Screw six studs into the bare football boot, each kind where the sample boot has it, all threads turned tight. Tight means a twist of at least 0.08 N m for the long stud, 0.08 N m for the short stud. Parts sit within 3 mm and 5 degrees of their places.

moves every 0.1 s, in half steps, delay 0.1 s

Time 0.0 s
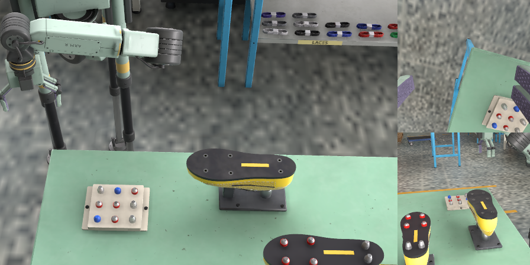C549 R399815547500600500597500525120e483779567

hold
B501502501
B505508502
B510516505
B515523507
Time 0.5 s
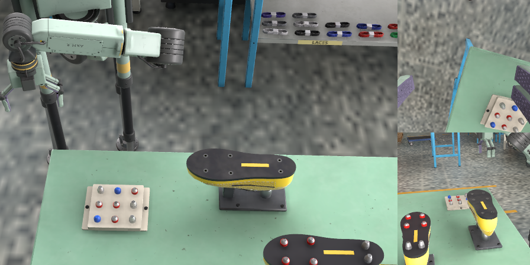C549 R401815547500600500597500526120e485779567

B519530510
B522535511
B524539512
B525540512
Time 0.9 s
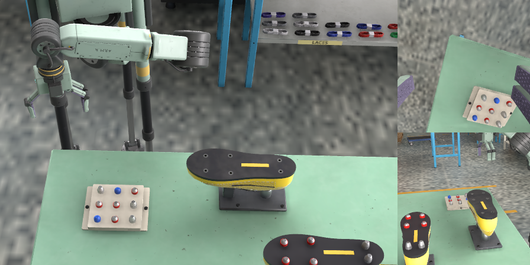C549 R423815541500600500596500529120e507779564

B525540513
B524538512
B521535511
B519530509
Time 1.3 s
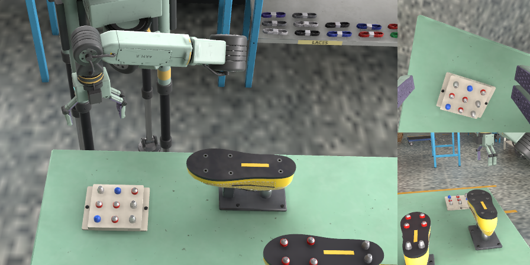C549 R446815537500600500595500532120e529779562

B515524508
B511517505
B505508503
hold
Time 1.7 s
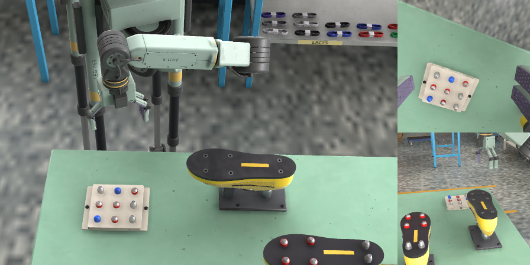C549 R457815535500600500594500534120e539779562

hold
hold
hold
R502500499500498500460
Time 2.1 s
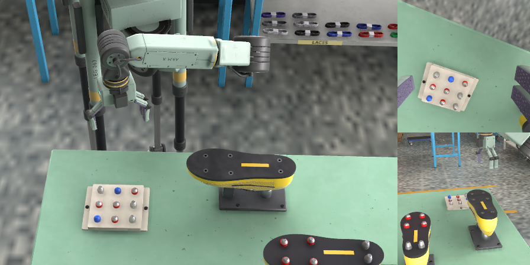C549 R456815535500600500594500534120e539779562

R501502493500486500460
R504506485500472500460
R509510473500464500460
R512512465500462500460
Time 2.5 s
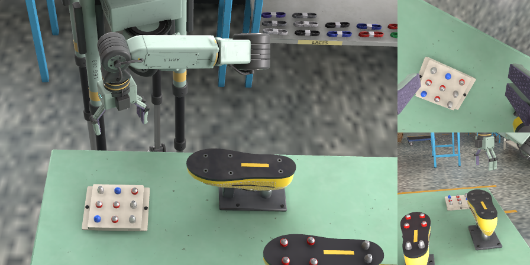C549 R457816532500600500587500549100e539777563

R513514462500462500460e501504497
R513516462500464500460e502518486
R510518462500464500460e501514488
R510516462497464499460
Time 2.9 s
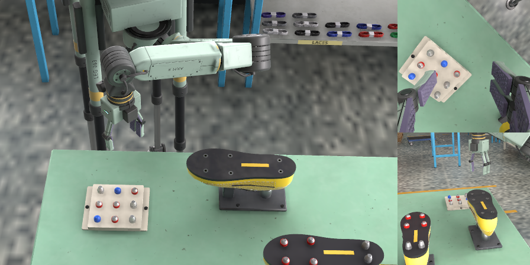C549 R460820523500600501571500571063e539779562

R511516463497464499462
R513516462498464501500e501508493
R513518462500462500500e504524480
R511520463500464500500e501518484
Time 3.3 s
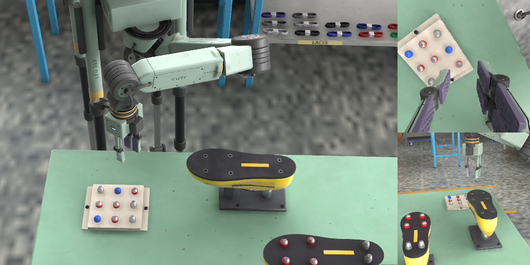C549 R462823515500600500549500587027e539781560

R510520466500464500500
R512520465500464500500
R512522465497464499500
R511524468497464499500e499514489
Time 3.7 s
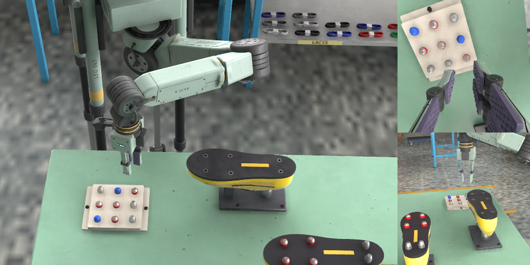C549 R465828508500600500524500597025e538781559

R509526469500464500500e502528481
R507530470500464500500e502526481
R507528479500464500500
R504526487498464501500
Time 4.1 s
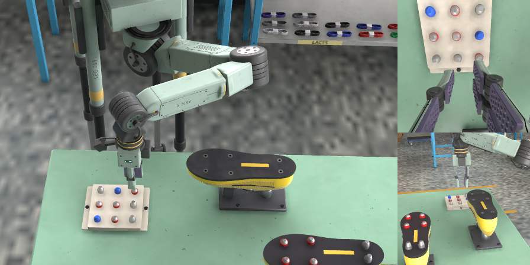C549 R466834502500600501497499600025e538785556

R503520492498472501500
R500514496499480498500
R499506498499488498500
R500502500500496500500
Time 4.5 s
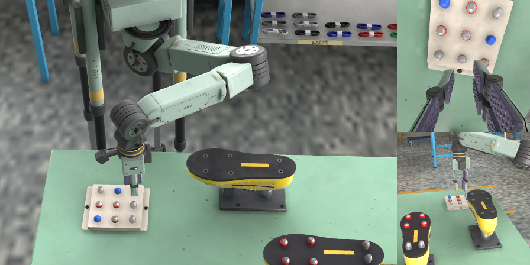C549 R467837501500600500481500598025e538784556

hold
hold
R499522498
R496542497
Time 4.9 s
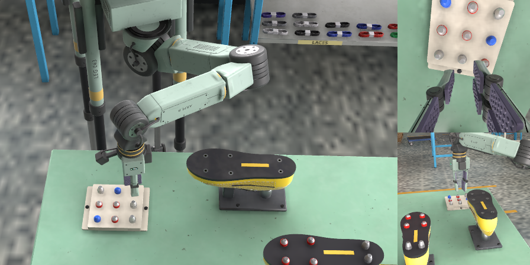C549 R467838501500600500481500598025e538785556

R496552496
R496550496
R496542497
R499534498
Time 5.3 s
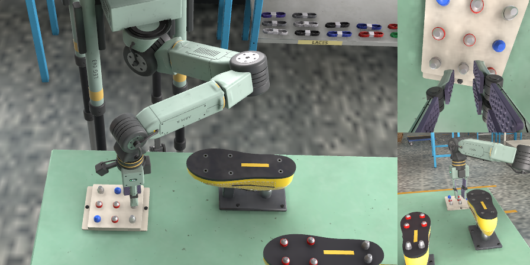C549 R466849500500600500481500598025e538789553

R501528502
R501524502
R500514500
R502508499
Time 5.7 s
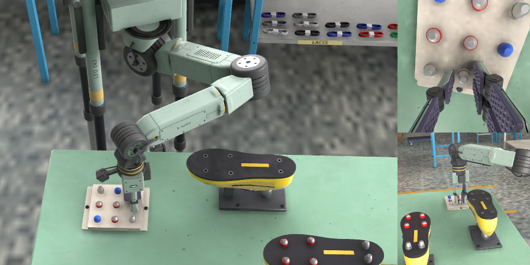C549 R466854500500600500481500598025e539791553

hold
hold
R500500500500500500483
hold
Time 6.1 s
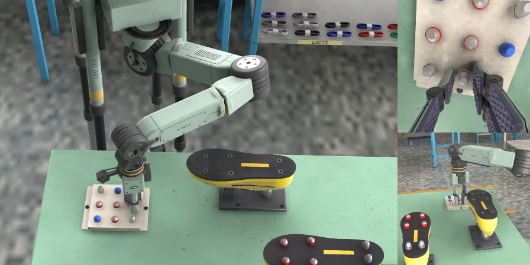C549 R466854500500600500481500598025e539792553

hold
hold
hold
hold
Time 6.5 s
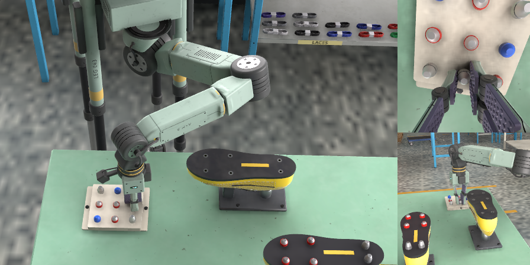C549 R466854500500600500481500598015e539792553

hold
hold
R500482500
R500460500500498500500
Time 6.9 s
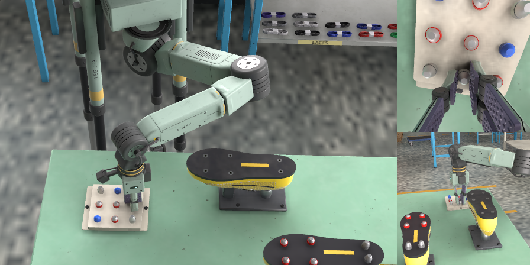C549 R466853500500600500481500598015e539791553

R504432500500484500500
R512412501500470500500e498474514
R526406503500464500500e504484518
R540408505500462500500e509480527
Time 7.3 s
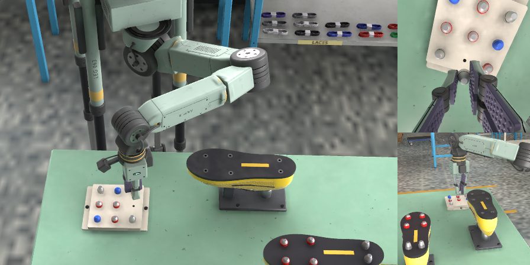C549 R469836500500600500464500593015e539786556

R555416504502462499500e511466539
R565426505502464499500
R576434505500462500500
R582444508500462500500
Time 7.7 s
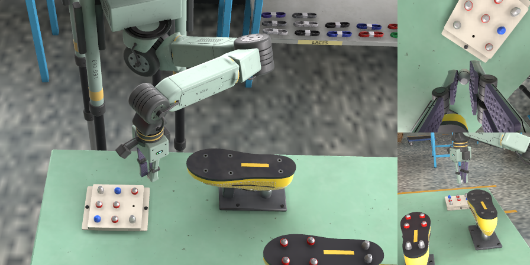C549 R480821501500600500443500582015e541781563

R589452507502462499500
R593460507502462499500
R596468508501462497500
R596472508499464498500
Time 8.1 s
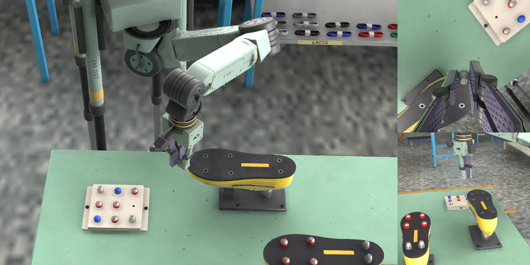C549 R501811503499600500420499561015e545776577

R600478508499462498500
R600484508500462500500
R602490507502462499500
R602492507502462499500
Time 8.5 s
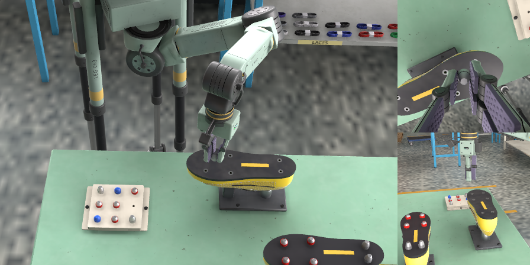C549 R522807504499600500407499537015e548776586

R602498507499462498500
R600502508499464498500
R601508510499464498500
R596514508499464498500
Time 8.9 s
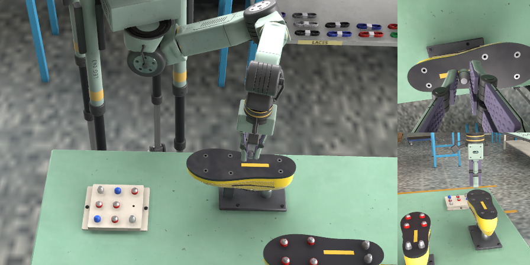C549 R544807506499600500401499510015e550777591

R584520507501462497500
R570524505502462499500
R547526504499470498500
R526524503499478498500
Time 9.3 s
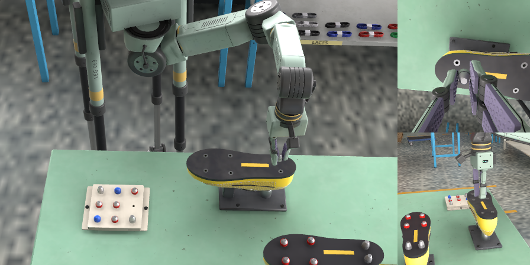C549 R558811507499600500401499487015e551778592

R510514502
R502504499500496500500
hold
hold
hold
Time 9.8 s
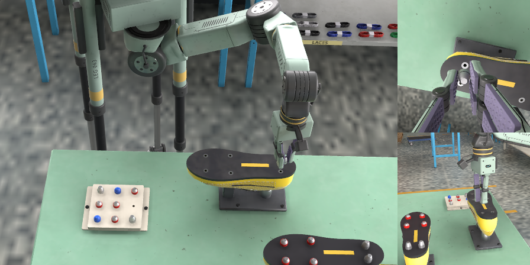C549 R560814508500600500402500479015e551779594

hold
hold
R499500498
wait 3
R499514503500484500500
R497528504500468500500
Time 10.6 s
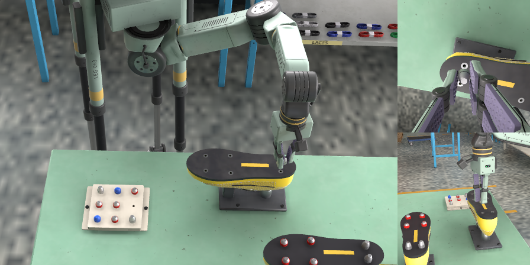C549 R560814507500600500402500478015e551779594

R497538504500462500500
R499536503500462500500
R499528503500476500500
R500516500
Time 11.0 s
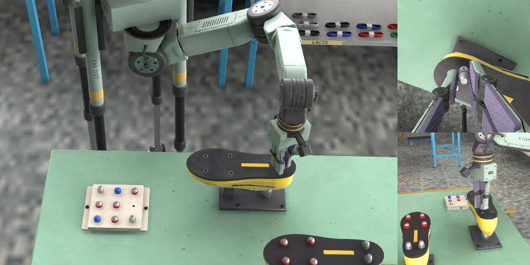C549 R559821508500600500412500453015e552780596

R500510500
R500506500500504500500
R500502500500522500500
R500502500500546500500
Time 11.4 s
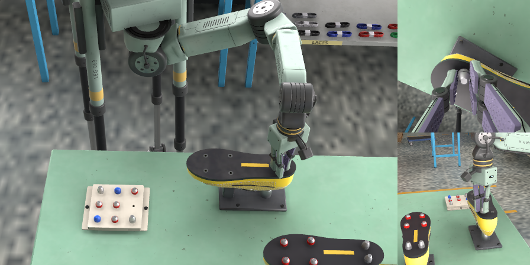C549 R559823508500600500411500454015e553781596

R500502500500574500500
R500502500500596500500
R500502500501608502500
R500502500501610502500
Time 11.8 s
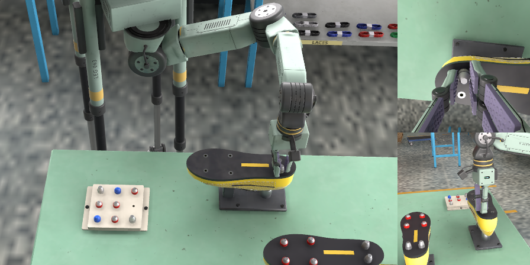C549 R560823508500600500400500510015e555786595

R500502500500610500500
R500502500500610500500
R500502500500610500500e503508496
R500502500501608502500e498496501
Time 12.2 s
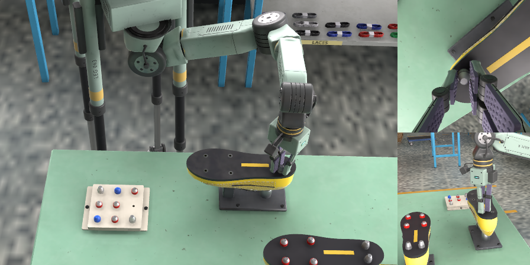C549 R560823508500600500437500578015e556790594

R499502498500610500500
R499500498500610500500e502508495
R499500498500610500500e498496501
R499500498500608500500
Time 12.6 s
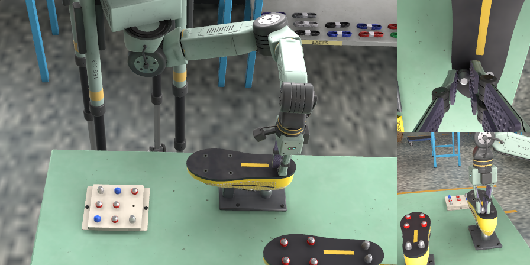C549 R560823508500600500512500599015e556790594

R499500498500610500500e501502497
R499500498500610500500e497492499
R499500498500608500500
R499500498500600500500
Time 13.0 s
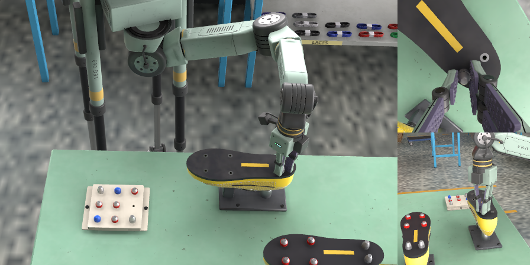C549 R559823508500600500579500561015e556789593

R500500500500564500500
R500500500499526498500
hold
R500500500500500500500
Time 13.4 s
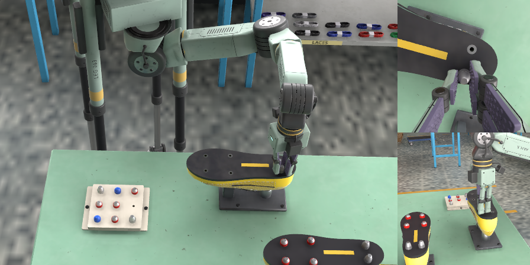C549 R559823508500600500596500527015e556791593

R500500500500496500510
R500500500500478500506
R498500501500454500500
R500500500500424500500
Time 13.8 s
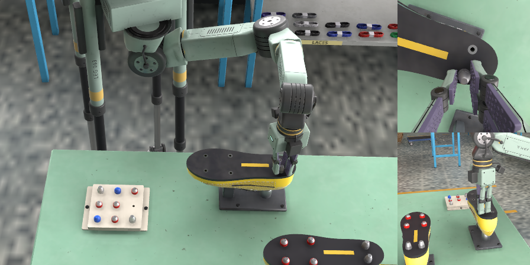C549 R559823508500600500593500537021e556790593

R500500500500400500500e491474509
R500500500500390500500
R500500500500390500500
R501500502500386500500
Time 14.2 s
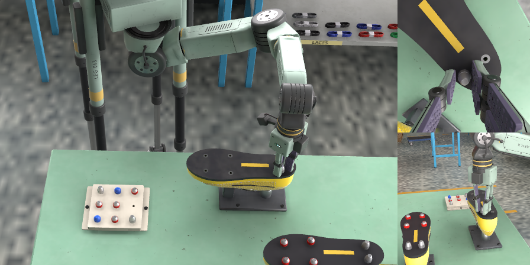C549 R559823508500600500546500589021e554785595

R503500501500390500500
R502498499500388500500
R500500500500388500500e493484504
R500500500500390500500e497494504
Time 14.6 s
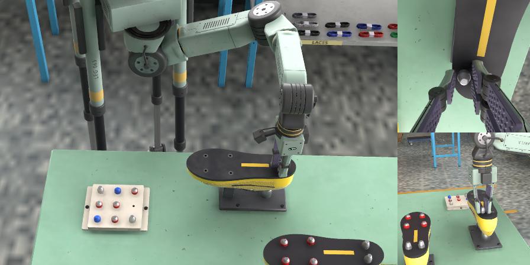C549 R559823508500600500477500597021e552781595

R500500500500388500500e499496503
R500500500500388500500e503504501
R500500500500388500500
R500500500500388500500e499500503
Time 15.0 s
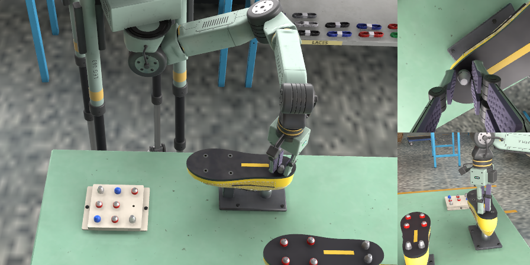C549 R559823508500600500409500541021e552780596

R500498500499388498500e501500502
R500500500500388500500
R500500500500390500500e500502500
R501500502500390500500
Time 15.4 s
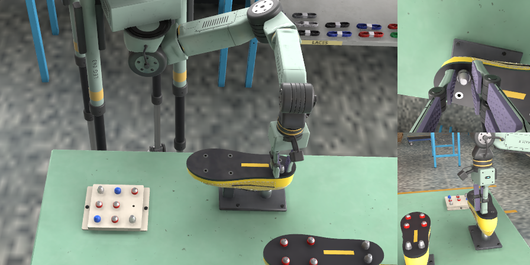C549 R560823508500600500408500462021e552780596

R500500500500390500500e503506501
R500500500500390500500e502500499
R498500501500388500500e502504499
R500500500500388500500e500502500
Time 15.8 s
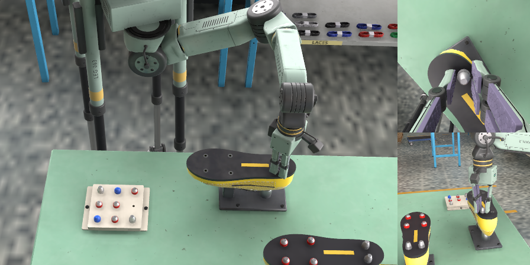C549 R559823508500600500454500411021e552780596

R500500500500386500500e498498501
R500500500500386500500e502502499
R498500501500388500500
R500500500500388500500e502504499
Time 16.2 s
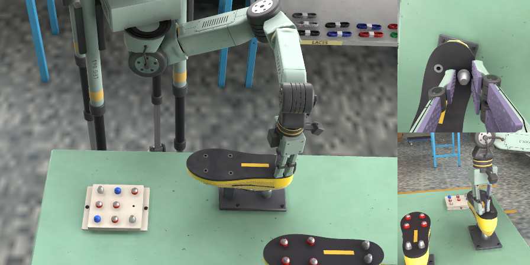C549 R559823508500600500543500410021e552780596

R500500500500392500500e501504497
R500500500500410500500
R500500500500440500487
R500498500500488500500
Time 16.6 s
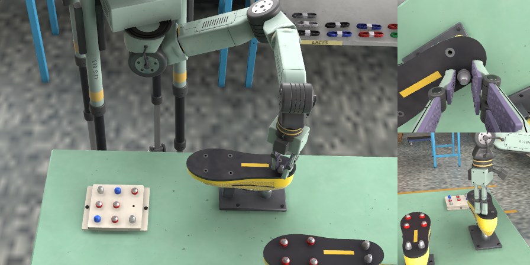C549 R559823508500600500591500459021e551779596

R500500500500532500500
R500500500500572500500
R500500500500596500500
R500500500501606502500
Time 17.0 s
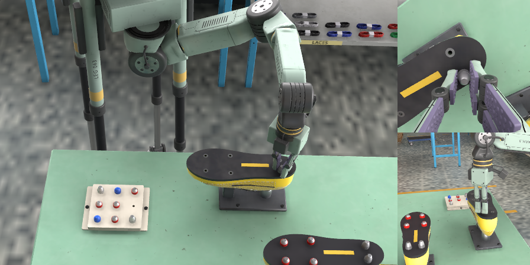C549 R559823508500600500575500434015e553782596

R500500500500608500500
R500500500500610500500
R500500500500608500500
R500500500500608500500
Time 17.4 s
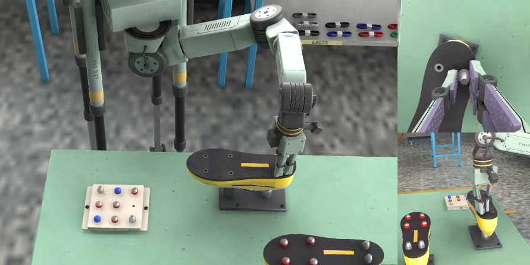C549 R559823508500600500506500400015e555787595

R500500500500608500500
R500500500501608502500e503506496
R500500500500608500500
R500500500500608500500
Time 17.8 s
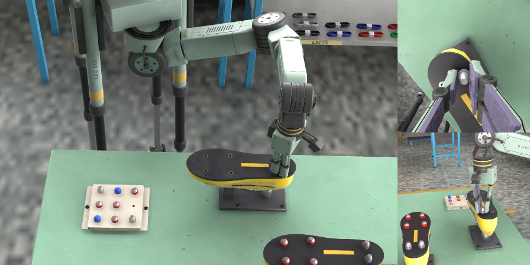C549 R559823508500600500434500425015e556789594

R499500498500608500500e499500498
R499500498500608500500e496490502
R499500498500608500500
R500500500500608500500e503508496
